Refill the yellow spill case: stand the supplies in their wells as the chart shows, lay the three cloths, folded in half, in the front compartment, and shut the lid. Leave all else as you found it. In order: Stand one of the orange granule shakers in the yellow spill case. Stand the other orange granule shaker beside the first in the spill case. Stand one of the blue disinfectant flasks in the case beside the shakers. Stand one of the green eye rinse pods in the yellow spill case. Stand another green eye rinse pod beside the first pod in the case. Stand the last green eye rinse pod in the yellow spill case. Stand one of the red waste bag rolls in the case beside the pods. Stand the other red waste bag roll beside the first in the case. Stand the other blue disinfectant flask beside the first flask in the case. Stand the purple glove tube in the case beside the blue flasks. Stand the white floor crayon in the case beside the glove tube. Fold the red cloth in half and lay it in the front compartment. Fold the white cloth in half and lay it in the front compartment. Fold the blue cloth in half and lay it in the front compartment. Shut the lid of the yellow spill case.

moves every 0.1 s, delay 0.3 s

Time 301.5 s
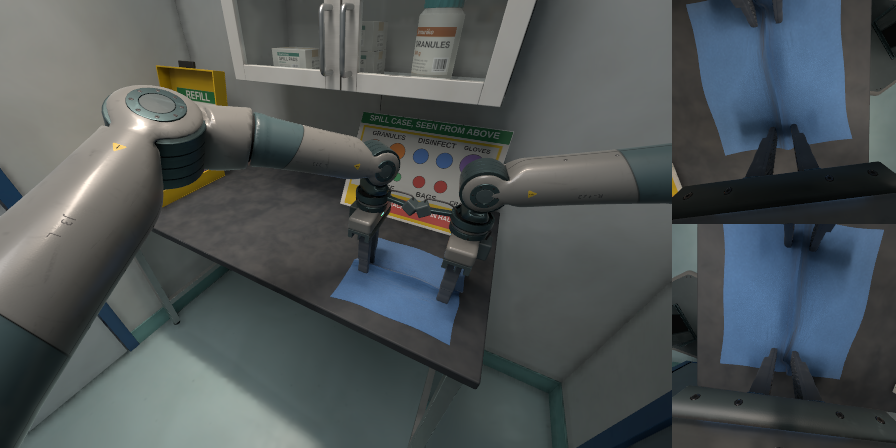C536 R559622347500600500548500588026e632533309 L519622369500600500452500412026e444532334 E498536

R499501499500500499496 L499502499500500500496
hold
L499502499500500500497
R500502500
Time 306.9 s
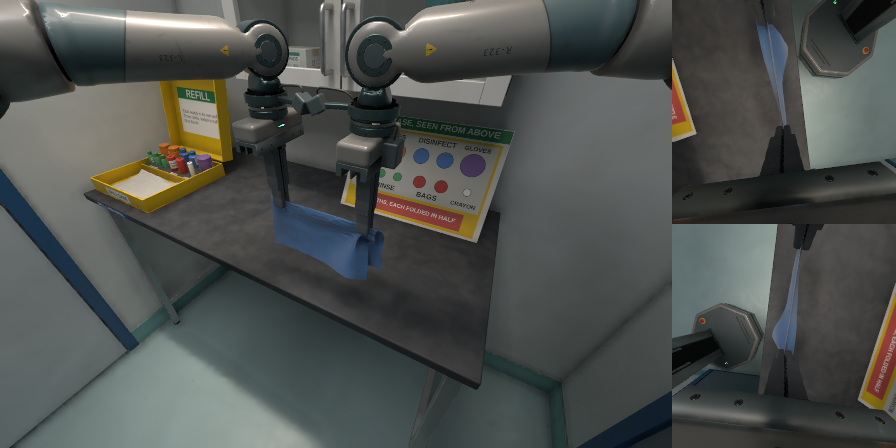C536 R509577347500600500549500587002e588503321 L469578370501600499451500413002e400511317 E498536

R457500509 L456499509
R457499509 L456499509e479505491
R457499509 L457499508
R458499508501501500500 L457499508
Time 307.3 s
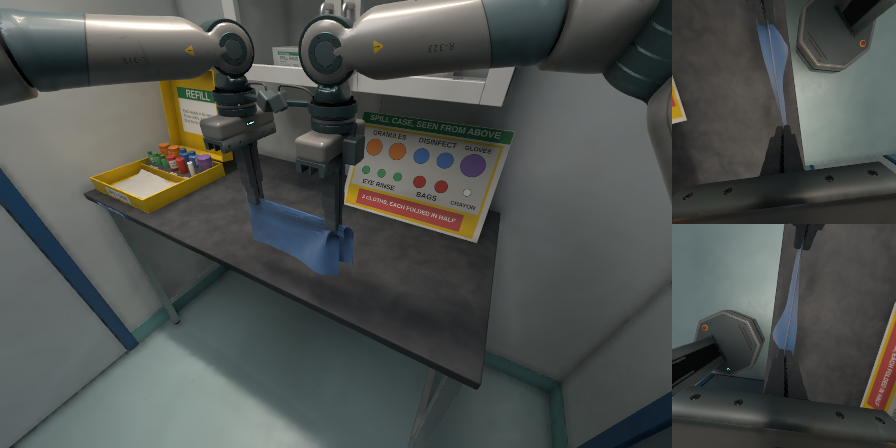C536 R495577350500600500549501587002e575503324 L455578373501600499451500413002e392513314 E498536

R459500507 L458499508
R461500507 L460499508
R464500507 L463499507
R468499507500500500500 L467499507
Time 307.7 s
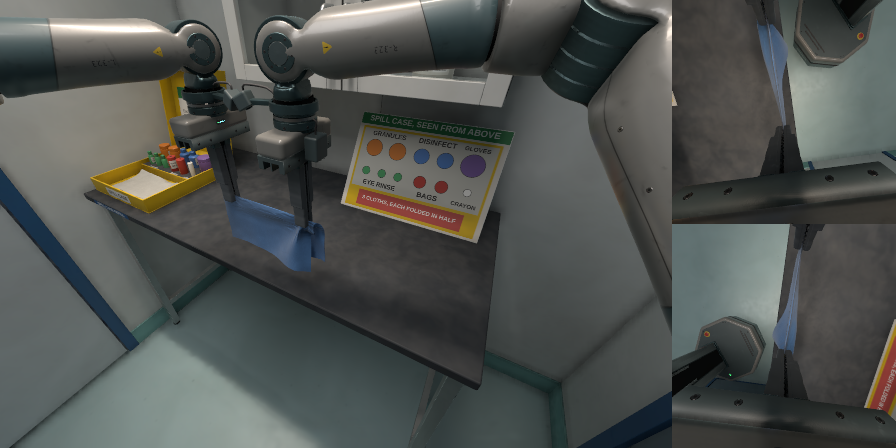C536 R482577352500600500549500587002e561504326 L442578375501600499451500413002e385515311 E498536

R471499506 L470499506
R475499505 L474499505
R478500504 L477499504
R482500504 L481499503
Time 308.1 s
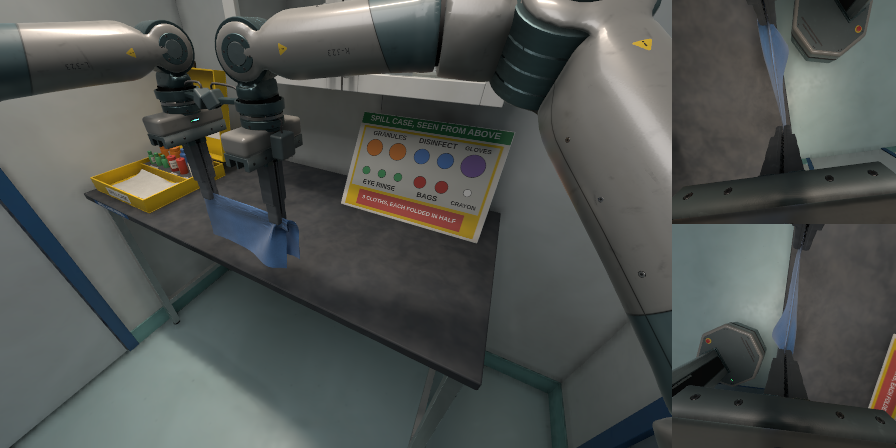C536 R470578355500600500550500587002e550506327 L430578378501600499451500413002e380517309 E498536

R485499503 L484499503
R489499502 L488499502
R492499501 L491499501
R496499501
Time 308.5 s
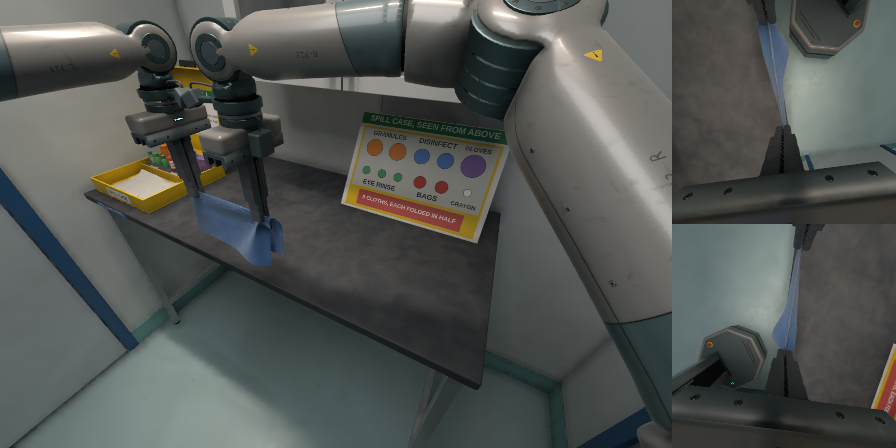C536 R463578356500600500550500587002e542508327 L423578380501600499451500413002e378518307 E498536

hold
hold
hold
hold
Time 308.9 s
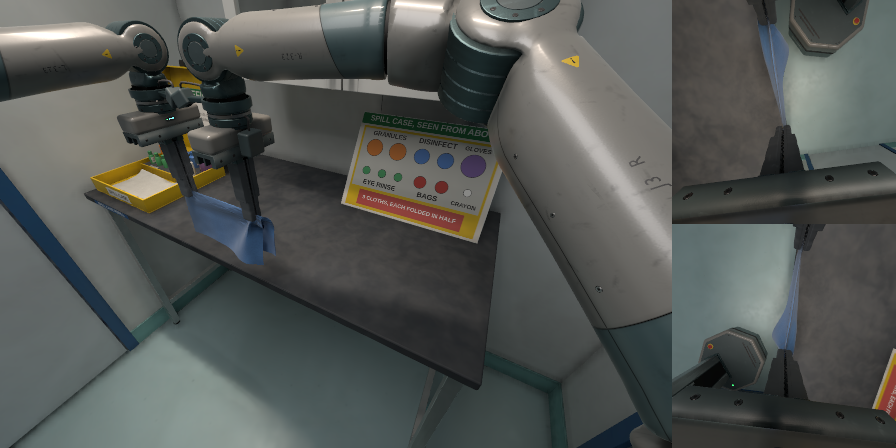C536 R460578357500600500550500587002e540509327 L420578380501600499451500413002e377518307 E498536

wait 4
B502503500
B506509500
B510517500
L498500501500501500500 B514524500
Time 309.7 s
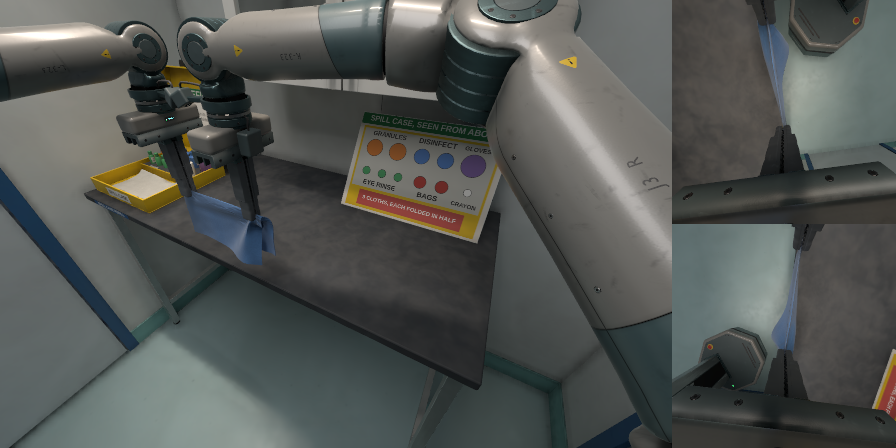C536 R460578357500600500550500587002e539509327 L420578380501600499451500413002e377518307 E498536

B519530500
B523536500
B526541500
B528546500
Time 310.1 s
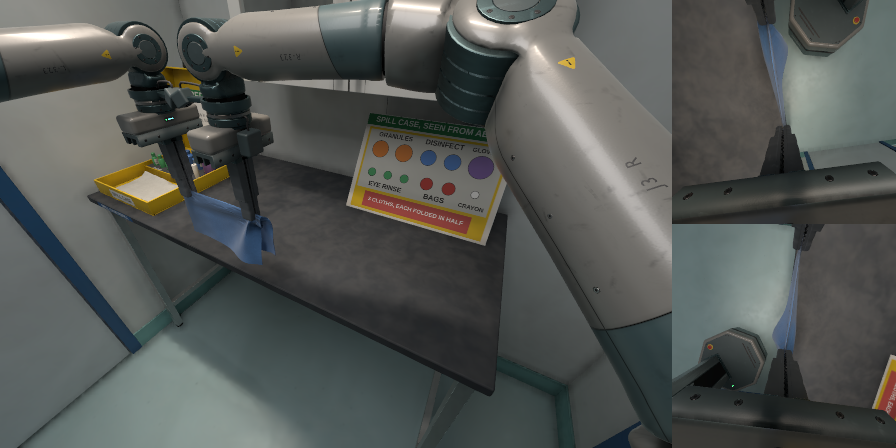C536 R459578358500600500550500587002e537509328 L419578381500600499451500413002e375519309 E498536

B531550500
B533554500
B535557501
B537560501
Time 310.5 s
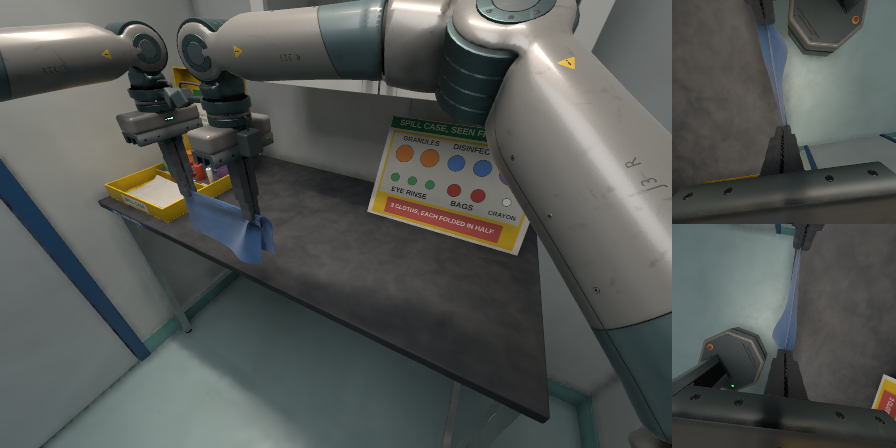C536 R459578358500600500550500587002e539509327 L419578381500600499450500413002e377519307 E498536

B538562500
B539562500
L501499499 B538562500
B538561501
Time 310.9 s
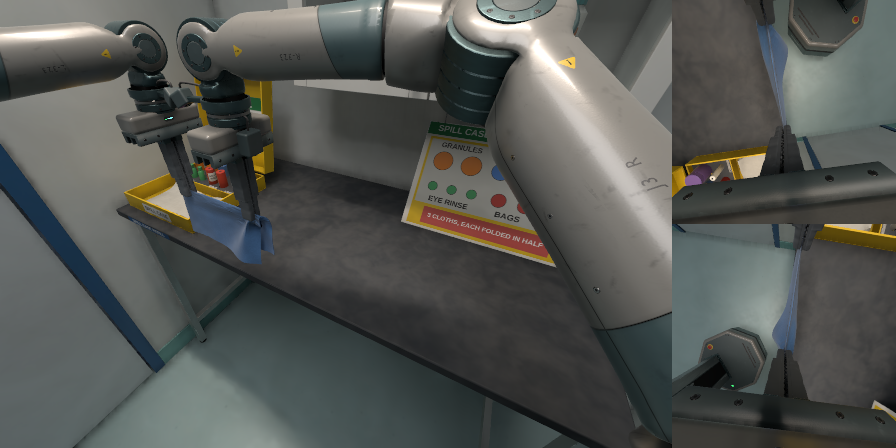C536 R460578358500600500550500587002e536509329 L419578381500600499450500413002e374519309 E498536

B537560500
B536558501
B534555500
B532551500
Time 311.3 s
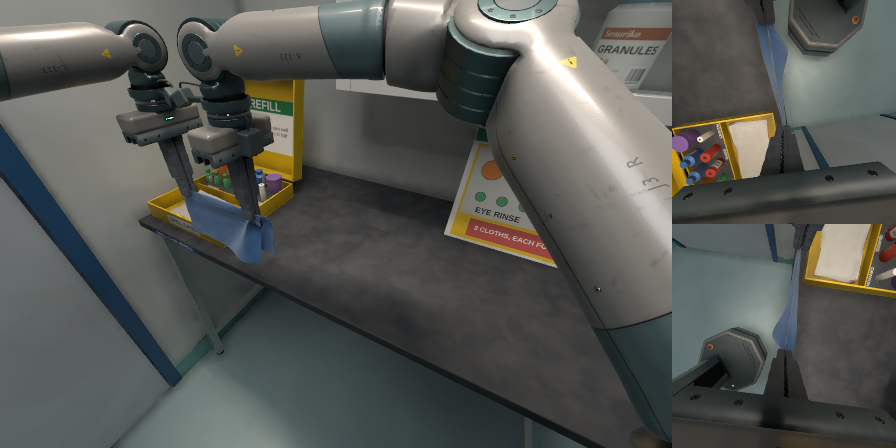C536 R460578357500600500550500587002e540509326 L420578380501600499450500413002e377518307 E498536

B529546500
B525542501
B522536500
B519530500
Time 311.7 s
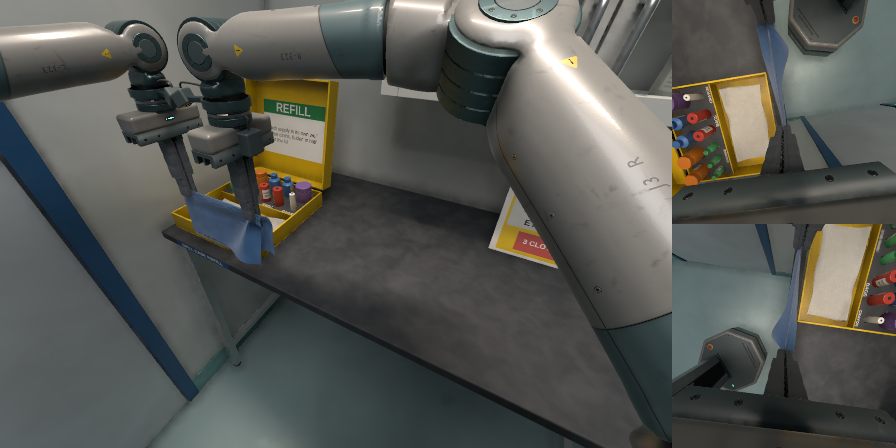C536 R460578357500600500550500587002e538509328 L420578380501600499450500413002e376518308 E498536

B515524500
B511518500
B506511500
hold
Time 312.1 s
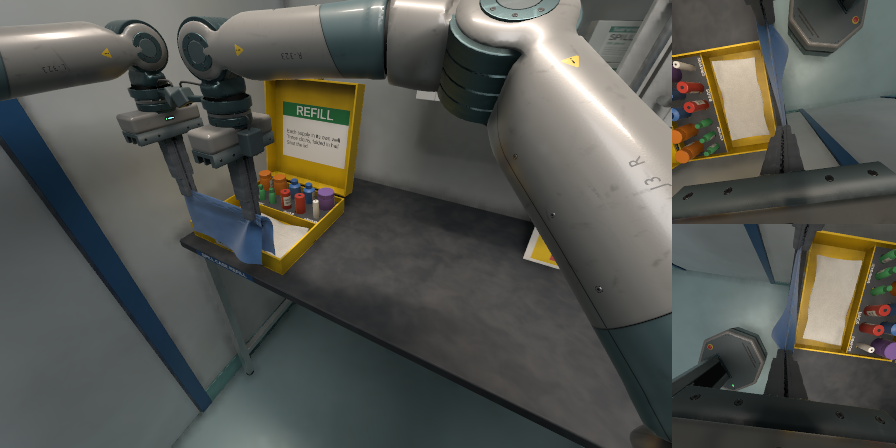C536 R460578357500600500550500587002e539509327 L420578380501600499450500413002e377518307 E498536

hold
hold
hold
hold
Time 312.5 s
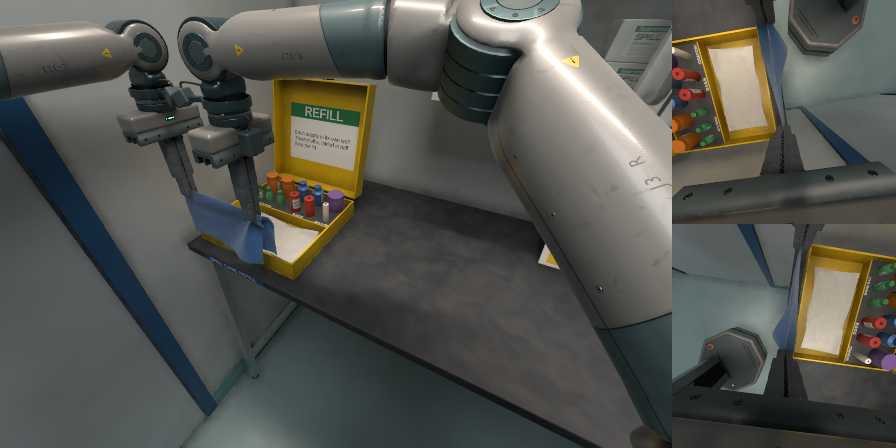C536 R460578357500600500550500587002e541508326 L420578380501600499450500413002e378518307 E498536

hold
hold
hold
hold
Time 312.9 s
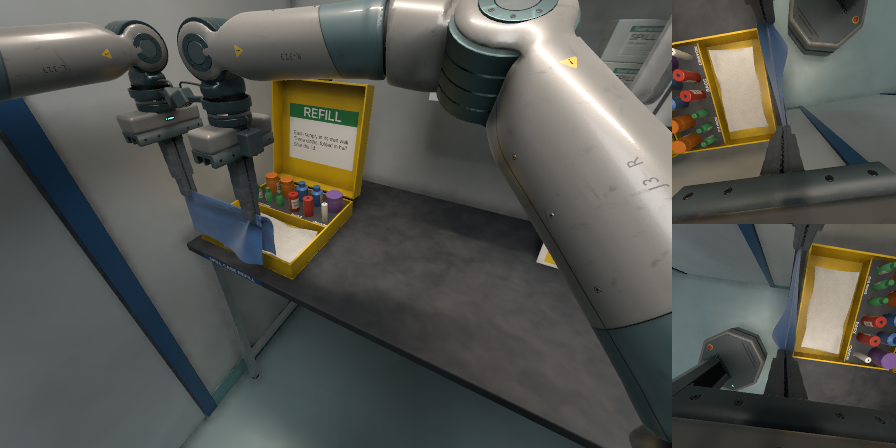C536 R460578357500600500550500587002e540509326 L420578381500600499450500413002e377518307 E498536

R501499499 L501499499
hold
hold
hold
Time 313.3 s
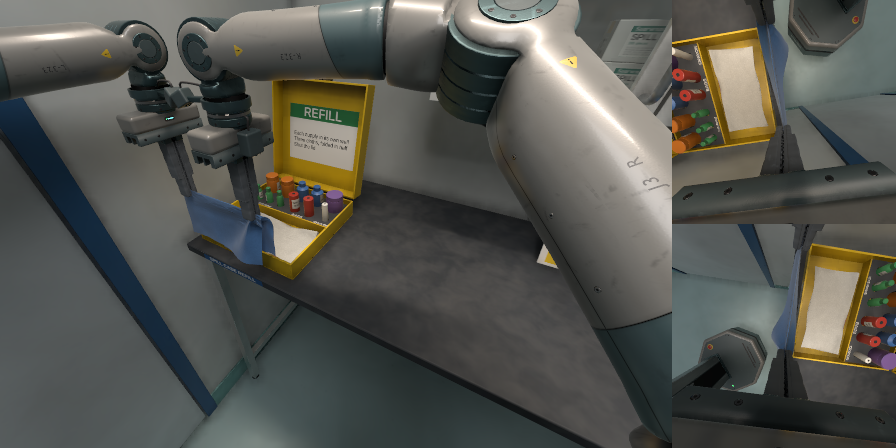C536 R460578357500600500550500587002e540509327 L420578380500600499450500413002e377518307 E498536

hold
hold
hold
hold
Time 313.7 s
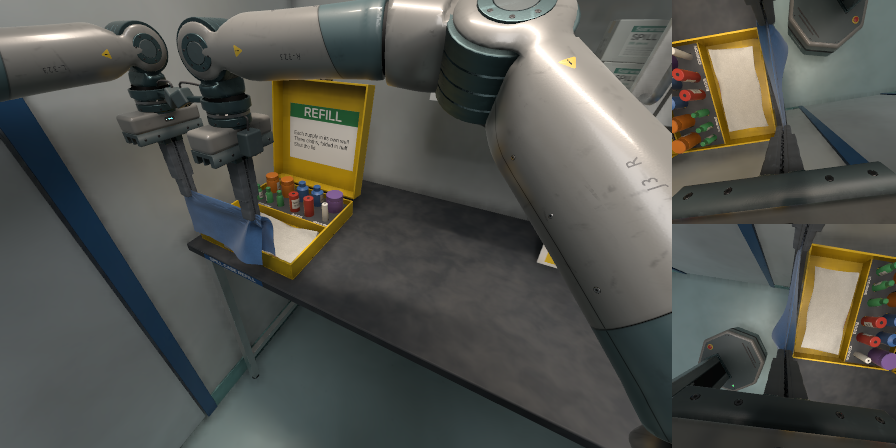C536 R460578357500600500550500587002e540509327 L420578380500600499450500413002e377518307 E498536

hold
R500500498 L500499498
R499501497 L499500497
R498503495 L497502496
R497504494 L496504495
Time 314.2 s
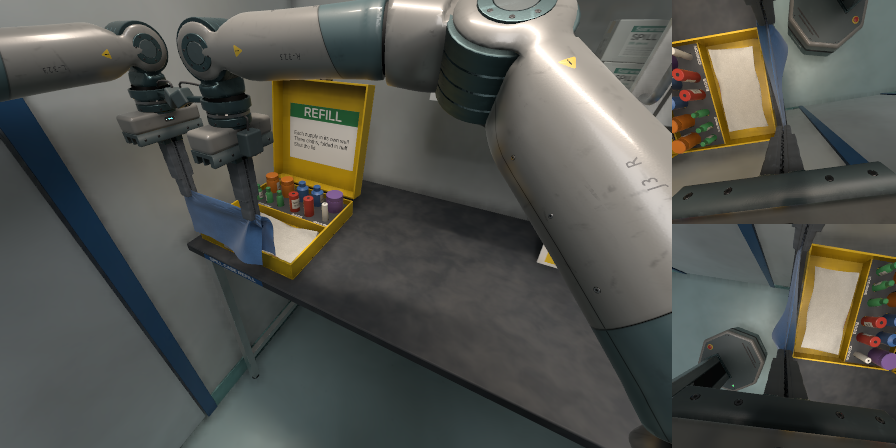C536 R460578357500600500550500587002e539509327 L420578380500600499450500413002e377518307 E498536

R497507494 L496506494
R497509494 L496508494
R498512495 L498511496501500501500
R499514497 L499514498
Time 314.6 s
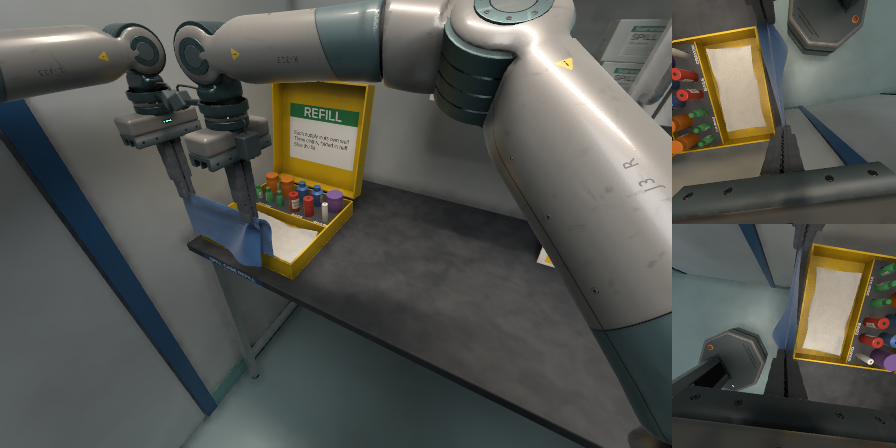C536 R458579356500600500550500587002e539509327 L418580379500600499450500413002e376519306 E498536

R501515500 L501514501
R504514504 L503513504
R506512507 L505510507
R508509510 L508508510
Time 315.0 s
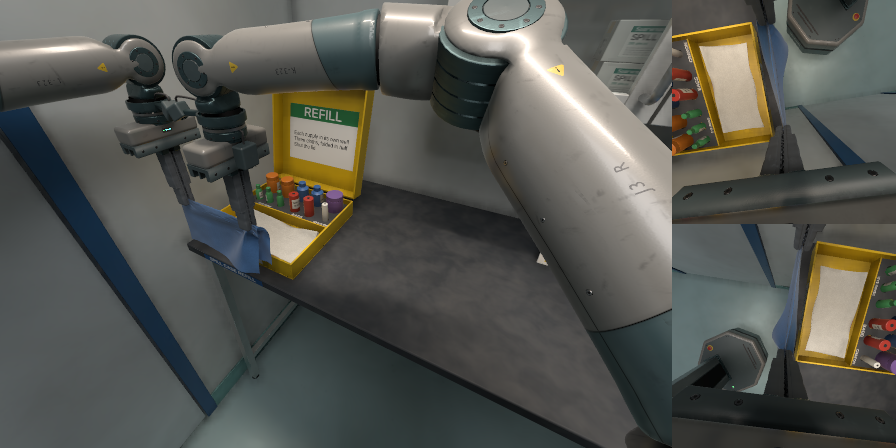C536 R458583355500600500549500587002e538510327 L418583379500600500450500413002e374520306 E498536

R509506512 L509506513
R510504514 L510504515
R511503516 L510503516
R511503516 L511502516
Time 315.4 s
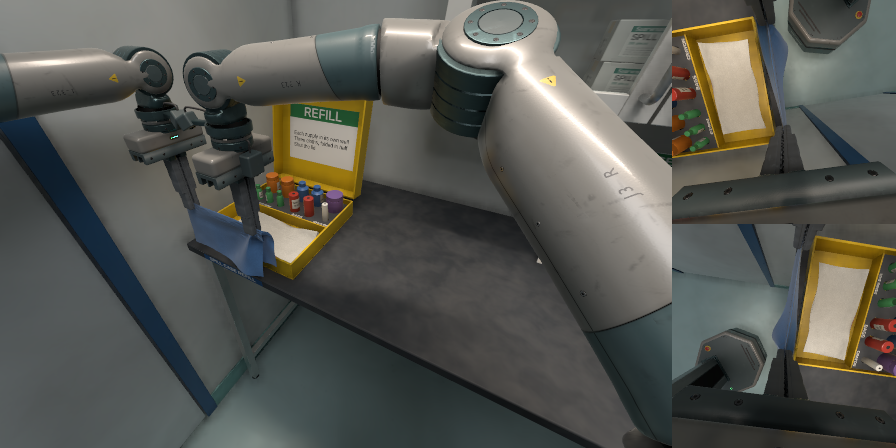C536 R459587358500600500550500587002e539513329 L419587382500600500450500413002e376523308 E498536

R511503516 L511503516
R511504516 L510504515
R511505516 L510505515
R511506515 L510505515
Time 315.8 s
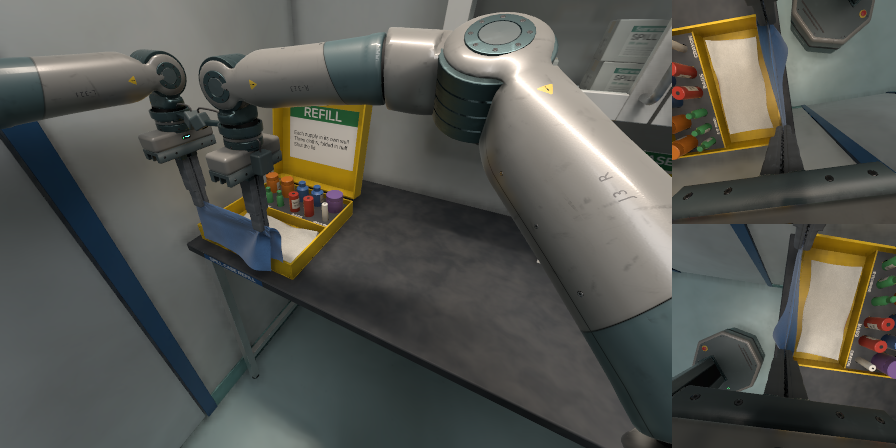C536 R462588364500600500549500587002e541515330 L422588387500600500450500413002e381524312 E498536

R510506514 L510506515
R510507514 L510507515
R510507514 L510507515
R510508515 L510507514
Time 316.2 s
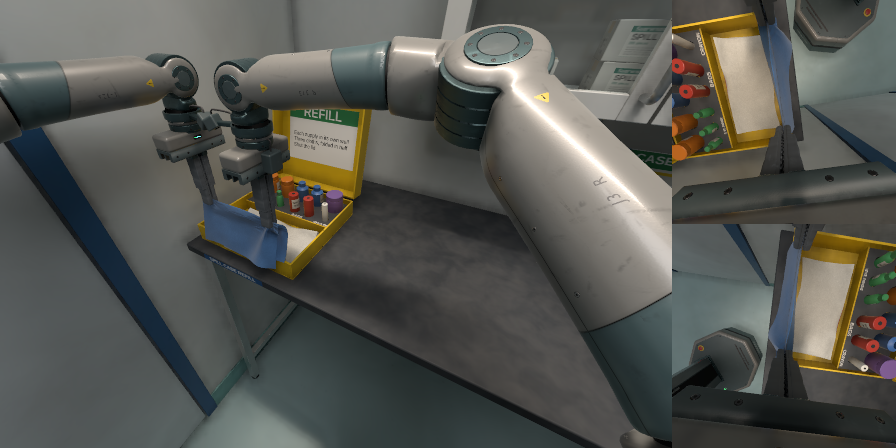C536 R465590369500600500550500587002e542518331 L425590392500600500450500413002e386525316 E498536

R510508515 L509508514
R510509514 L509509514
R510510513 L509510513
R510510513 L509510513
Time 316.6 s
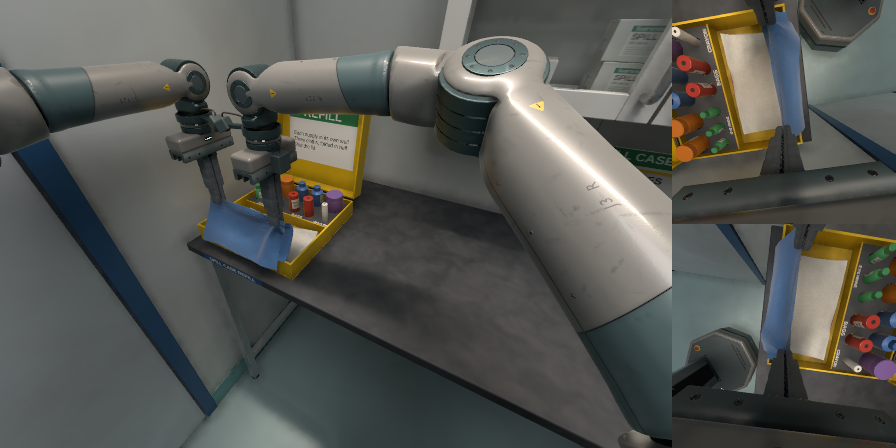C536 R468593374500600500549500587002e543521333 L428593397500600500450500413002e391527320 E498536

R509511512 L509511512
R509512512 L508511512
R509512512 L508511513
R509512512 L508512513
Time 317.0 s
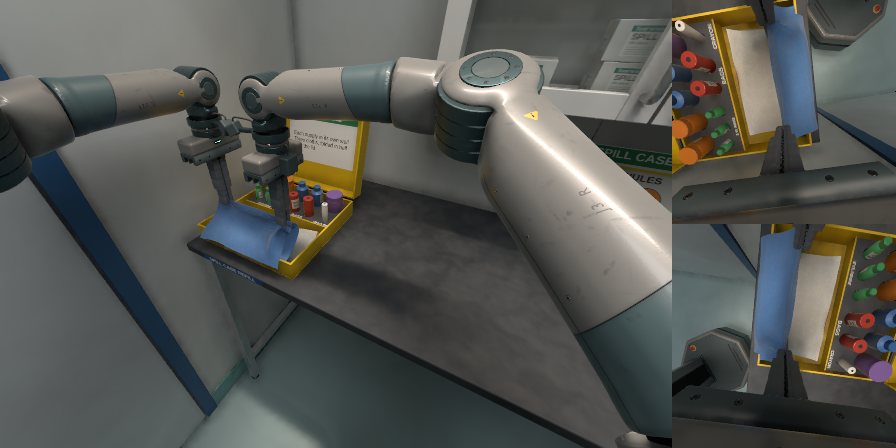C536 R470596378500600500550500587002e544523334 L430597401500600500450500413002e395530323 E498536

R509512512 L508512512
R509512512 L508512512
R508512512 L508512511
R508513511 L508513511
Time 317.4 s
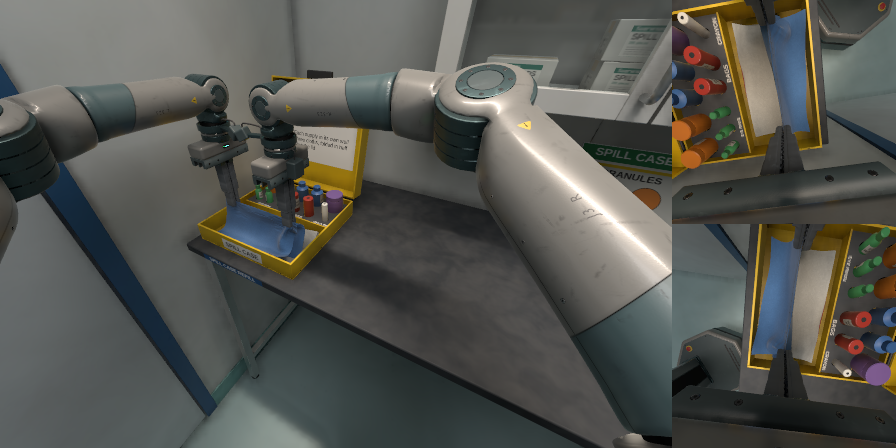C536 R473601382500600500550500587002e544527335 L433601405500600500450500413002e400533326 E498536

R508514511 L507513511
R508514511 L507513511
R508514510 L508514510
R508514510 L507514510
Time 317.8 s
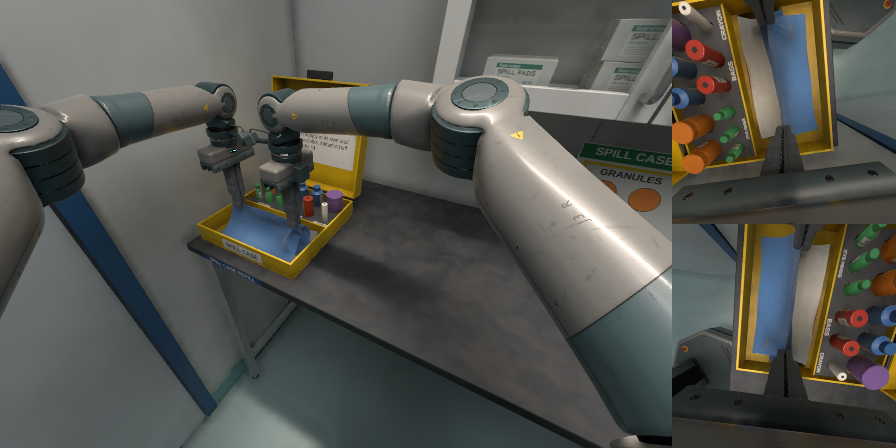C536 R475605386500600500549500587002e544530336 L435605409500600500450500413002e405536329 E498536

R508514510 L507514510
R507514509 L507514509
R507514508 L506514508
R506513507 L506512507
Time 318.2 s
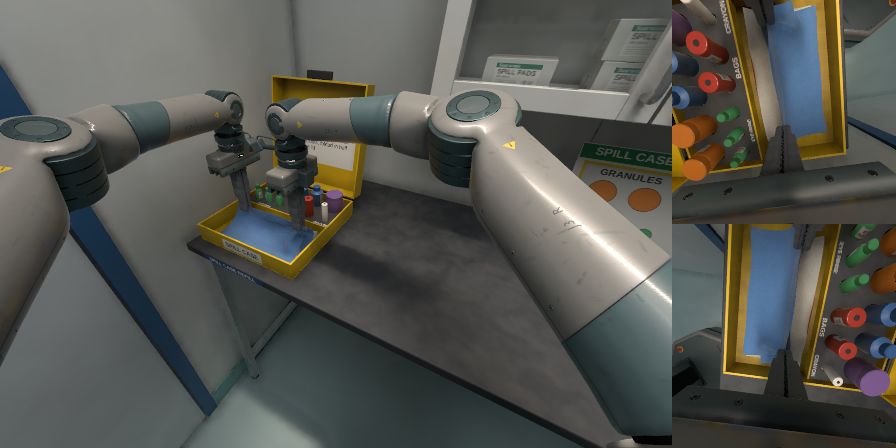C536 R477610390500600500550500587002e544534337 L437610413500600500450500413002e410540331 E498536

R506512506 L505511506
R505509505 L505509505
R504507504 L503507504
R503505503 L502505502
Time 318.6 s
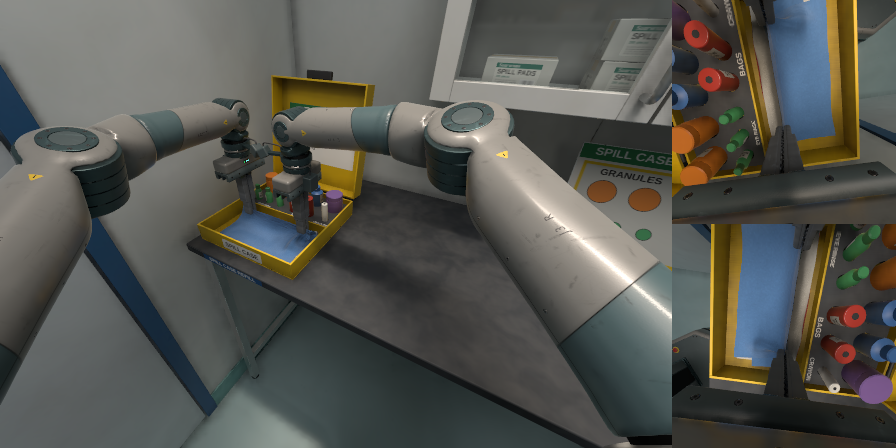C536 R479614392500600500550500587002e544536338 L439614415500600500450500413002e414543333 E498536

hold
hold
hold
L501499499
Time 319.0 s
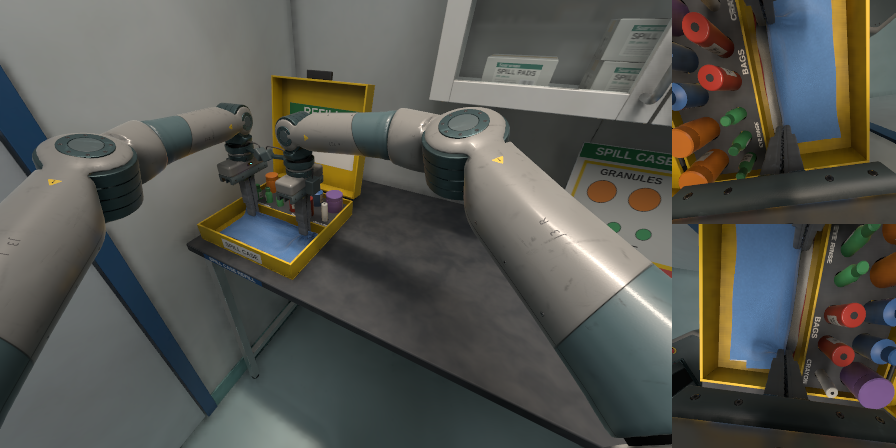C536 R479616394500600500550500587002e544539338 L439616417500600500450500413002e417545334 E498536

hold
hold
hold
hold
hold
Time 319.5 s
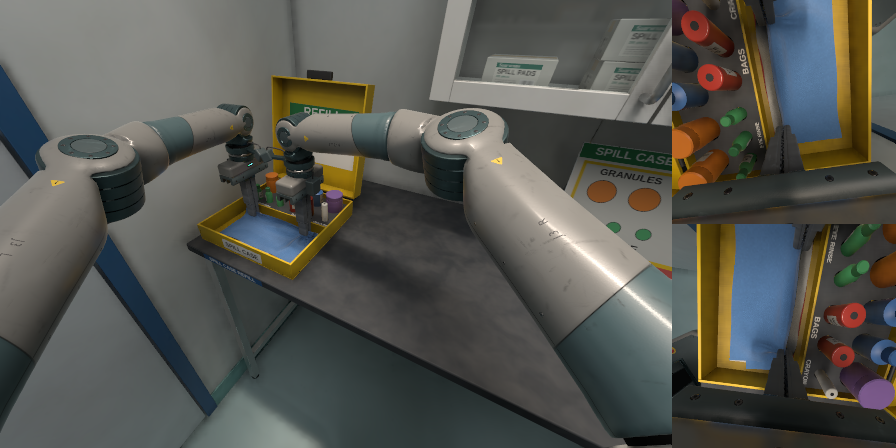C536 R480616394500600500550500587002e544539338 L440617417500600500450500413002e418546334 E498536

R501498498 L500497498
R501496497 L500495497
R500492496 L499492496500500500500
R500489495 L498489495
R499486495 L498486494
R498484494 L497483493
R498481493 L497480493
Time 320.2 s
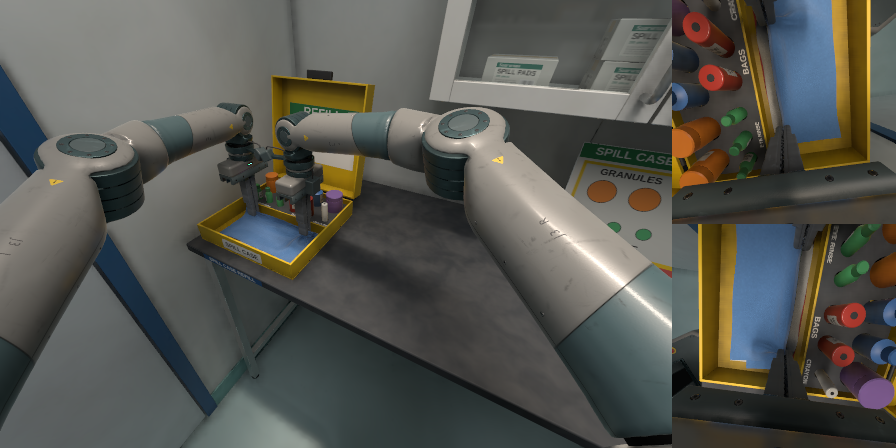C536 R479615394500600500550500587002e544538338 L439615417500600500450500413002e417545334 E498536

R497478492 L496478492
R497475490e495486496 L496475490
R496473489500501500500 L495473489
R495471488 L494470488
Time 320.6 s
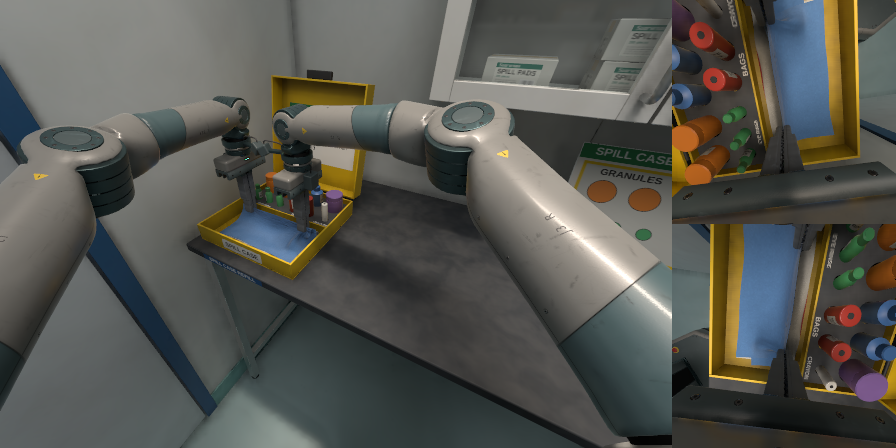C536 R478611392500600500549500587002e544535337 L438611415500600500450500413002e414541332 E498536

R494470486 L493470486
R494470485 L493470485
R493471484 L492470484500500500500
R493471483 L492470483e487482490
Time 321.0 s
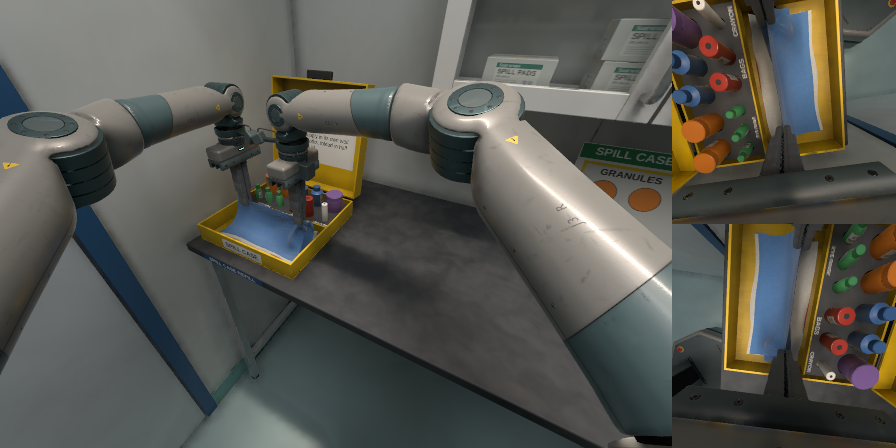C536 R477603389500600500550500587002e544529335 L437603412500600500450500413002e410536330 E498536

R492471482 L492470483e488482490
R492471482 L491471482e487482489
R492472481 L491472481
R491475480 L489475479
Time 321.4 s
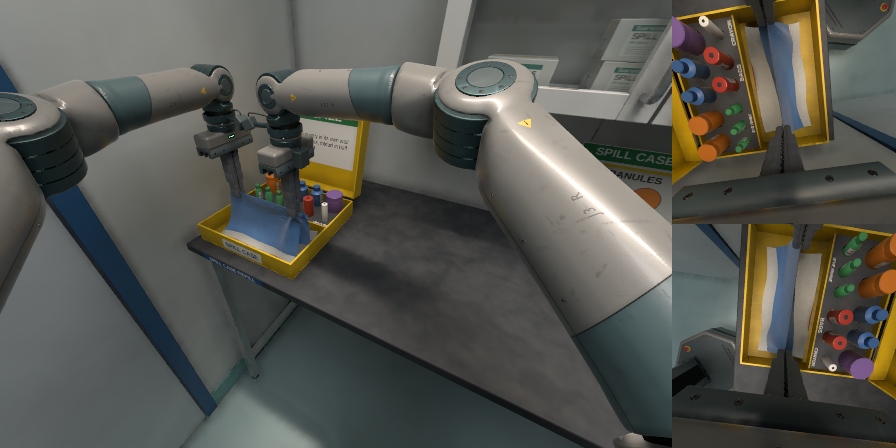C536 R474594385500600500550500587002e543523334 L434594408500600500450500413002e404529327 E498536

R489478478 L489478477
R488481475 L487480476
R487483473 L487483474
R487486472 L486485473
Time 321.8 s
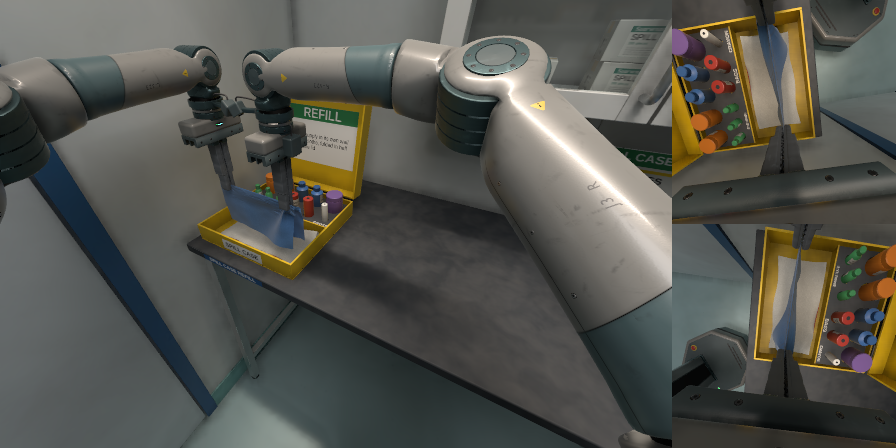C536 R471586379500600500550500586002e542518331 L431586402500600500450500413002e398524322 E498536

R486488472 L486488471
R486491472 L486490472
R486493472 L485493472
R487496474 L486496474
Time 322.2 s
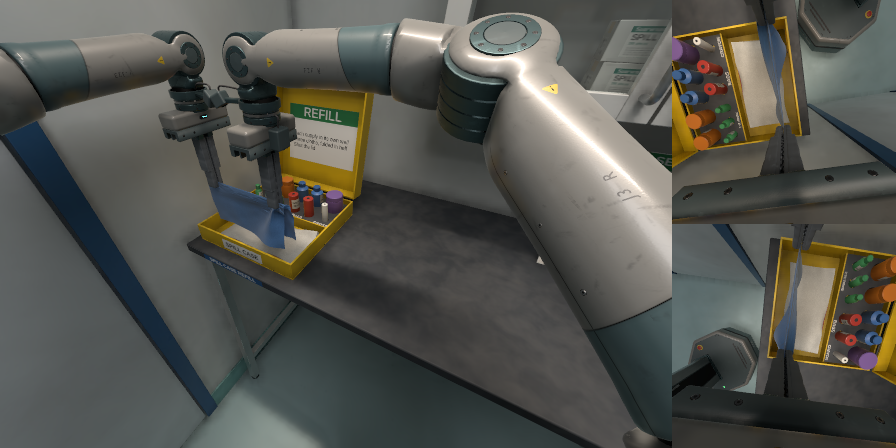C536 R467581372500600500550500587002e541514329 L426581395500600500450500413002e389521316 E498536

R489498476 L488498475
R490499478500500500500 L490499478
R491499480 L491499481
R493499483 L492499484
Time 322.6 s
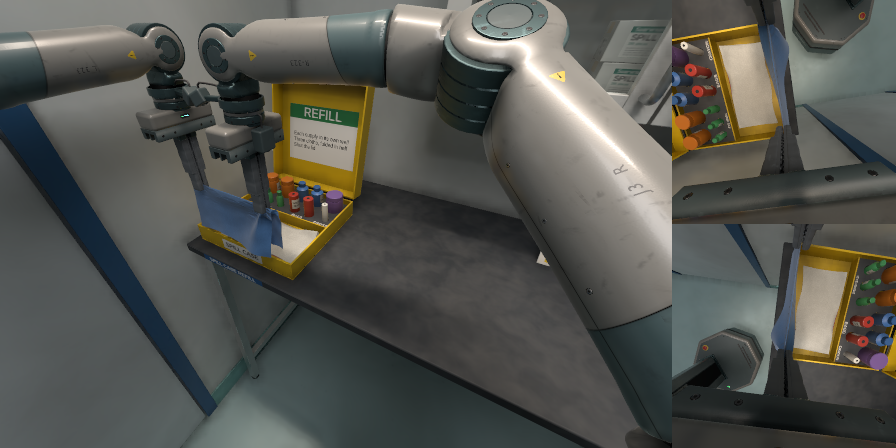C536 R462579364500600500550500586002e540511328 L422579387500600500450500413002e381519310 E498536

R494499486 L493499486
R496499489 L495499489
R497499492 L497499491
R499499494
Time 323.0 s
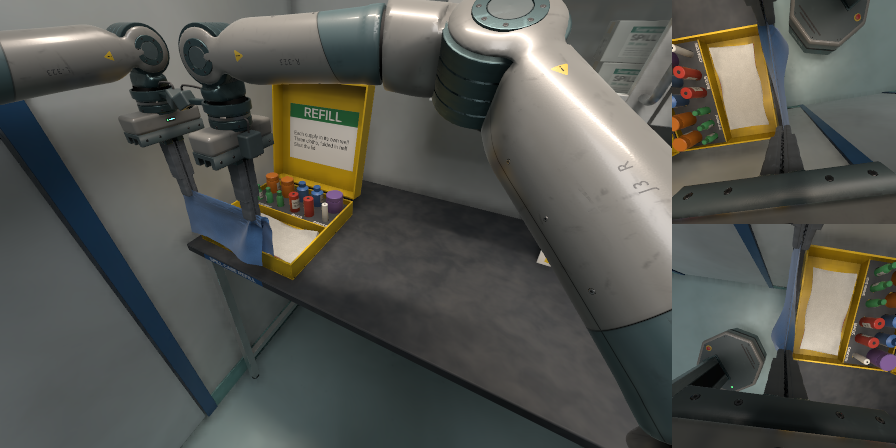C536 R459579358500600501550500587002e539510327 L419579381500600500450500413002e376519307 E498536

hold
hold
hold
L500498499
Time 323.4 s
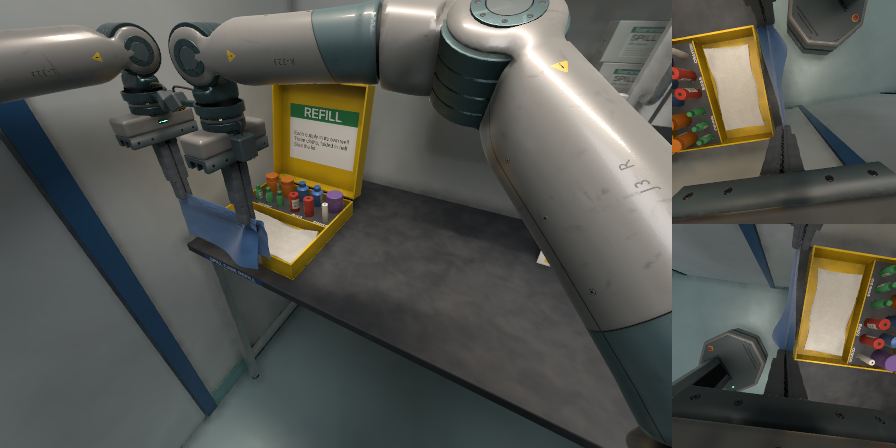C536 R457579356500600500550500587002e538510327 L417579379500600500450500413002e375520305 E498536

hold
hold
hold
L501499499
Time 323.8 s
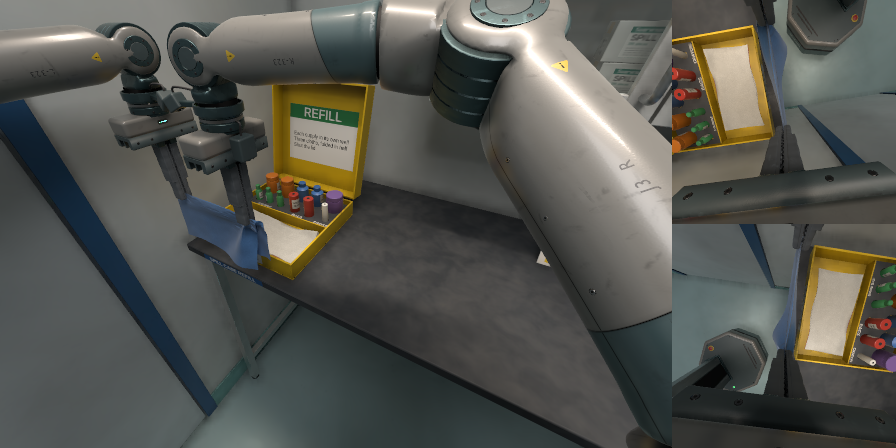C536 R457579355500600500550500587002e538510327 L417579378500600500450500413002e374520305 E498536

hold
hold
hold
hold
